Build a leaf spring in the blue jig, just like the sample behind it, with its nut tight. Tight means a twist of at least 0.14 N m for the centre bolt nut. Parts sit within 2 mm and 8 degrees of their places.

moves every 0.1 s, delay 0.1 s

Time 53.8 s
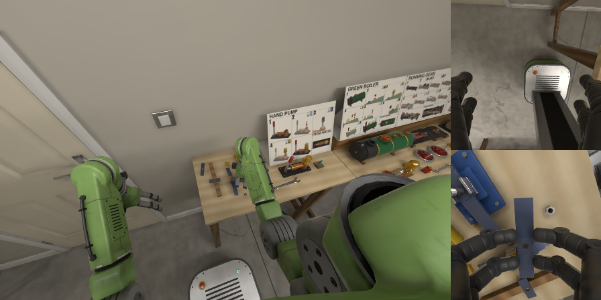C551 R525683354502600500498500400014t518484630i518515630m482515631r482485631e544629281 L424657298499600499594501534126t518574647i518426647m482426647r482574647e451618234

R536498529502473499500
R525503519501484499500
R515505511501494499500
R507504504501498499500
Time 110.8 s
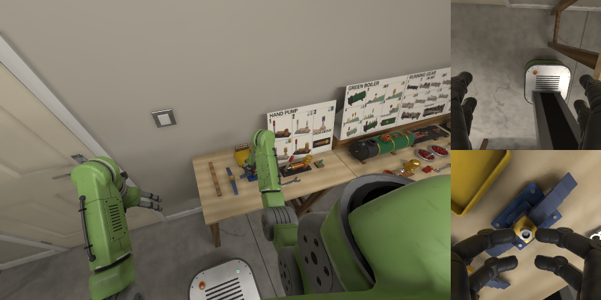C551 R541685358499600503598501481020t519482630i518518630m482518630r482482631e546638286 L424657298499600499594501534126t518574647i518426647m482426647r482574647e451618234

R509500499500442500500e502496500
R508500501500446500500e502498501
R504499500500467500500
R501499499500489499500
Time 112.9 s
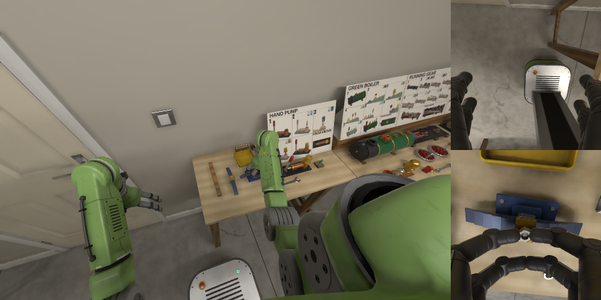C551 R545685358498600502595501532008t519488630i518512630m482506629r482495629e546637286 L424657298499600499594501534126t518574647i518426647m482426647r482574647e451618234

R492498499500554500500
R492498501500555500500
R493499503501555500500
R494499504501554500500
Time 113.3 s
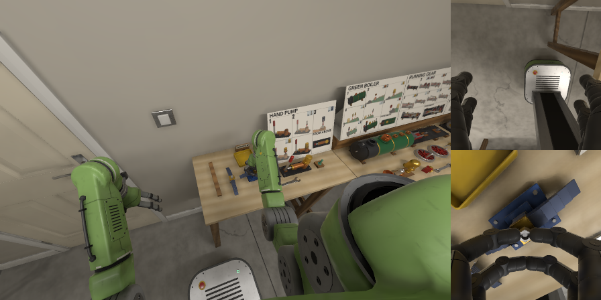C551 R539685359501600503588501452008t519488630i518512631m482505629r482495629e545639287 L424657298499600499594501534126t518574647i518426647m482426647r482574647e451618234

R495498505501554501500
R496499506501554501500
R498499507500554500500
R500499507500554500500
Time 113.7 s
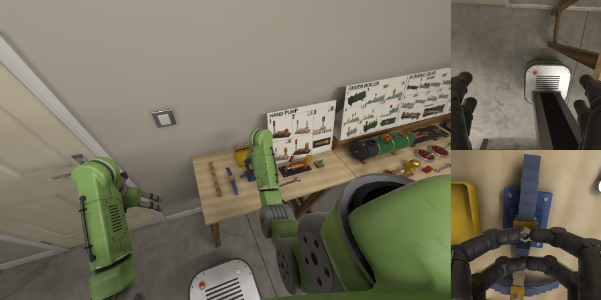C551 R534685364502600502524502403008t519488630i518512630m482505629r482495629e545640290 L424657298499600499594501534126t518574647i518426647m482426647r482574647e451618234

R502499507500555500500
R504499507500555500500
R505499506501554500500
R506499505501554500500
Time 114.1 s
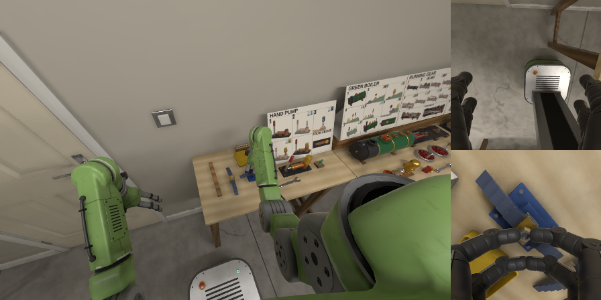C551 R536685371503600499444501417008t519488630i518512631m482505629r482495629e545641294 L424657298499600499594501534126t518574647i518426647m482426647r482574647e451618234

R507499503500554500500
R508499502500554500500
R509499500501554500500
R509499498501554500500
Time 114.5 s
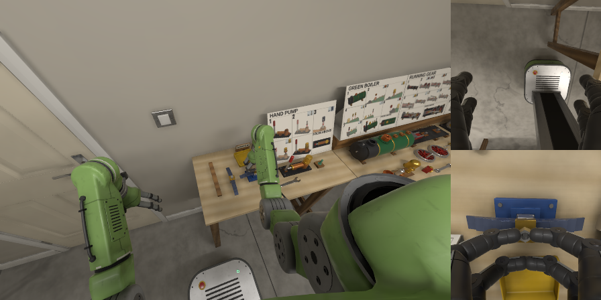C551 R542685374502600498401501484008t519488630i518512631m482505629r482495629e546641295 L424657297499600499594501534126t518574647i518426647m482426647r482574647e451618234

R509500497500555500500
R508500495500555500500
R507501494500554500500
R506500493500554500500
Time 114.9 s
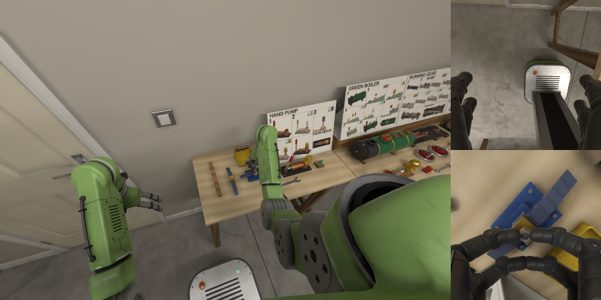C551 R548686373500600498422501563008t519488630i518512631m482505629r482495629e547643294 L424657297499600499594501534126t518574647i518426647m482426647r482574647e451618234

R505500491500554500500
R503500491500554500500
R501500491500554500500
R499499491500554500500
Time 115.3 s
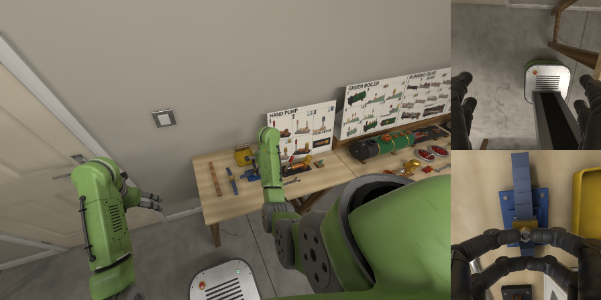C551 R552686367498600499493501600007t519488630i518511630m482505629r482495629e548644292 L424657298499600499594501534126t518574647i518426647m482426647r482574647e451618234

R498499491500554500500
R496499492501554501500
R495499493501550500500
R497498495500531500500
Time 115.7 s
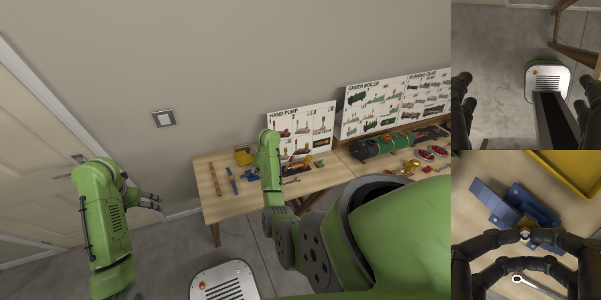C551 R549686360497600501568501573007t519488630i518511630m482505629r482495629e547646289 L424657298499600499594501534126t518574647i518426647m482426647r482574647e451618234

R499498498500511500500
R500499499
hold
Rt500506497i500490494m500492495r500508495
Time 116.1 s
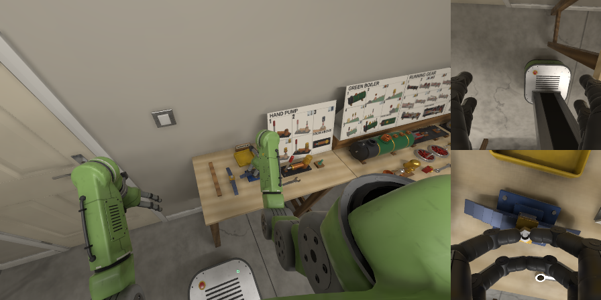C551 R548686359498600502581501559007t519488630i518511631m482505629r482495629e547646288 L424657298499600499594501534126t518574647i518426647m482426647r482574647e451618234

R500499499500498501500t500502499i500496498m500497498r500503498
R500499499500497500500t500499500i500501500m500501500r500499500
R501499499500497500500t500499500i500501500r500499500
R501499500500493500500t500498500i500502500m500502500r500498500
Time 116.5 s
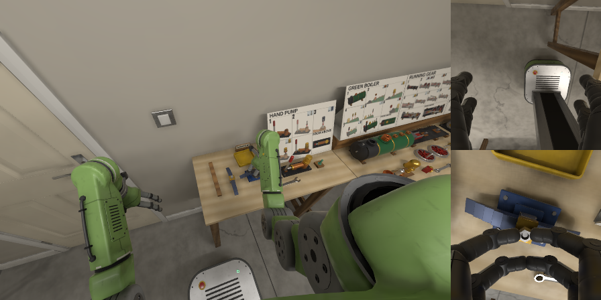C551 R548686359498600501579501562010t519487630i518513631m482507629r482493630e547646289 L424657298499600499594501534126t518574647i518426647m482426647r482574647e451618234

R502499502500474500500t500498500i500502500m500502500r500498500
R504499505500454500500t500494500i500506500m500507500r500493500
R504499507500445500500t500496500i500506500m500509501r500491501
R503500508500443500500t500498500m500508501
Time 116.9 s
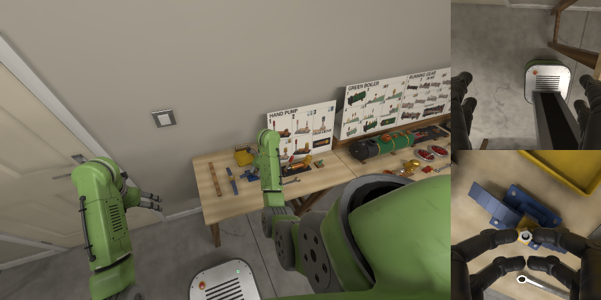C551 R551686363497600500541501591018t519482631i518517631m482511629r482489630e547645291 L424657298499600499594501534126t518574647i518426647m482426647r482574647e451618234

R501499508500443500500i500500499r500495501
R499499507500443500500t500501500
R497499506500443500500i500498500m500501500
R495499506501443500500i500499500r500499500
